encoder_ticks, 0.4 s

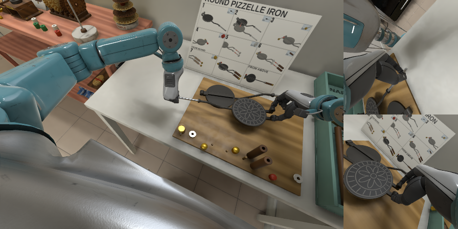R joints 46 39 -39 105 44 -71 29, 549 -184 72, -4 14 -99, 96 26 0, 19, tips 17 22 124, 17 68 125, 6 45 63. L joints 68 40 -65 101 88 -93 -115, 454 164 70, 38 -15 -91, 91 25 34, 0, tips 15 -42 124, 17 -52 125, 6 -45 63. Torso joints 276. Base. Head 26 59. Camera 142 30 514, 45 23 -86, 45 -90 0
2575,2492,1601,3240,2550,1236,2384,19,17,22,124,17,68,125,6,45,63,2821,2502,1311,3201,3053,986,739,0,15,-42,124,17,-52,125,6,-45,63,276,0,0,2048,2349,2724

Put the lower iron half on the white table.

2618,2440,1558,3213,2540,1219,2332,4,17,48,116,19,44,117,6,45,62,2785,2570,1332,3268,3093,991,826,0,19,-65,113,21,-28,113,6,-45,63,276,0,0,2048,2349,2724
